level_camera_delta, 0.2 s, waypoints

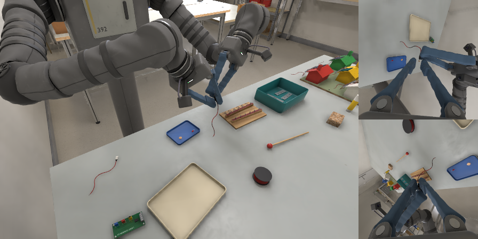R 105 319 447, 59 76 26, -80 60 7, 5. L 103 315 486, -47 69 -54, -55 -72 -43, 14. Camera 1327, -1 66 75, 100 1 0

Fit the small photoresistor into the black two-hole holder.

R500500500500500500495 L500500499500500500486
